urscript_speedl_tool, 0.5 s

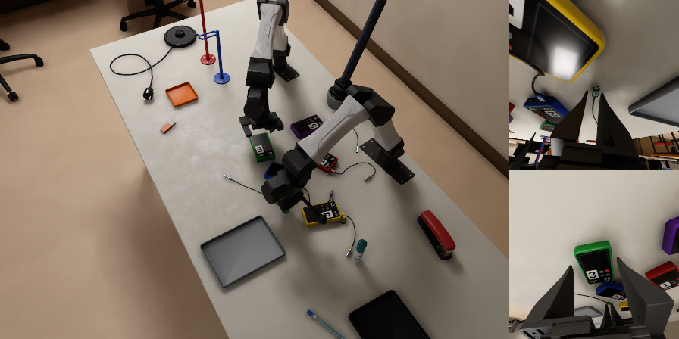R 0 1133 997, 6 97 -24, 97 0 25, 75. L 82 1161 711, -24 93 28, -76 0 -65, 22. Camera 1178, -1 80 60, 100 1 0

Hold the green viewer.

speedl(in_tool([0.013, 0.000, 0.049, 0.00, 0.00, 0.00]), a=5) # right
rq_move(2) # right
speedl(in_tool([0.000, 0.000, 0.000, 0.00, 0.00, 0.00]), a=5) # left
rq_move(181) # left
